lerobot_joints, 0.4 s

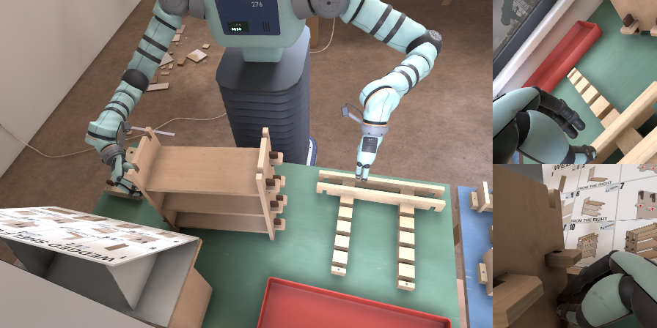R joints 44 36 -14 74 102 -52 22, 645 -169 1006, 10 82 -56, 96 7 27, 4, tips 12 30 104, 19 47 105, 3 47 105. L joints 12 65 -8 116 72 -80 54, 460 371 916, -1 0 -100, -100 4 1, 20, tips 13 -23 105, 18 -56 105, 4 -55 105. Torso joints 266. Base. Camera 991 298 1692, -53 -26 -81, -23 96 -15
{"right_j1.pos": 44.3, "right_j2.pos": 36.2, "right_j3.pos": -13.8, "right_j4.pos": 74.3, "right_j5.pos": 102.3, "right_j6.pos": -52.2, "right_j7.pos": 22.1, "right_grip.pos": 5, "right_thumb_x.pos": 12.5, "right_thumb_y.pos": 30.5, "right_thumb_z.pos": 104.2, "right_index_x.pos": 18.6, "right_index_y.pos": 47.1, "right_index_z.pos": 105.4, "right_middle_x.pos": 3.4, "right_middle_y.pos": 47.4, "right_middle_z.pos": 105.2, "left_j1.pos": 12.5, "left_j2.pos": 65.2, "left_j3.pos": -7.7, "left_j4.pos": 116.1, "left_j5.pos": 71.8, "left_j6.pos": -80.1, "left_j7.pos": 53.5, "left_grip.pos": 25, "left_thumb_x.pos": 12.8, "left_thumb_y.pos": -23.1, "left_thumb_z.pos": 104.7, "left_index_x.pos": 17.6, "left_index_y.pos": -55.6, "left_index_z.pos": 105.0, "left_middle_x.pos": 3.6, "left_middle_y.pos": -55.4, "left_middle_z.pos": 105.2, "t1.pos": 266.1, "forward.pos": 0.0, "left.pos": 0.0, "turn_left.pos": 0.0}

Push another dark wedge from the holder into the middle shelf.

{"right_j1.pos": 44.1, "right_j2.pos": 36.4, "right_j3.pos": -13.7, "right_j4.pos": 74.7, "right_j5.pos": 102.4, "right_j6.pos": -52.2, "right_j7.pos": 22.3, "right_grip.pos": 0, "right_thumb_x.pos": 13.6, "right_thumb_y.pos": 40.4, "right_thumb_z.pos": 101.3, "right_index_x.pos": 16.9, "right_index_y.pos": 39.2, "right_index_z.pos": 102.0, "right_middle_x.pos": 3.8, "right_middle_y.pos": 43.1, "right_middle_z.pos": 103.0, "left_j1.pos": 12.5, "left_j2.pos": 65.2, "left_j3.pos": -7.7, "left_j4.pos": 116.1, "left_j5.pos": 71.8, "left_j6.pos": -80.1, "left_j7.pos": 53.5, "left_grip.pos": 24, "left_thumb_x.pos": 12.7, "left_thumb_y.pos": -23.4, "left_thumb_z.pos": 104.1, "left_index_x.pos": 17.6, "left_index_y.pos": -55.8, "left_index_z.pos": 105.0, "left_middle_x.pos": 3.7, "left_middle_y.pos": -55.2, "left_middle_z.pos": 104.9, "t1.pos": 266.1, "forward.pos": 0.0, "left.pos": 0.0, "turn_left.pos": 0.0}
